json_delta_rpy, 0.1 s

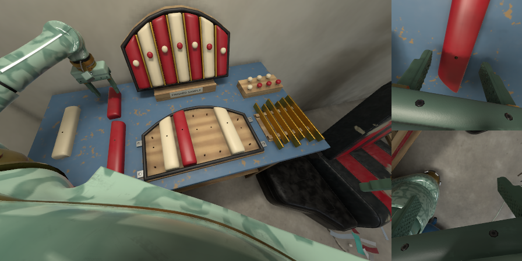R 333 -458 105, 1 -1 -100, -1 -100 1, 110. L 457 518 66, 0 -1 -100, -55 83 0, 68. Base. Head 17 60. Camera 160 20 477, 47 15 -87, 30 -95 0

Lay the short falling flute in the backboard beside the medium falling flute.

{"left": {"position": {"x": 0.4, "y": 0.8, "z": -3.1}}}
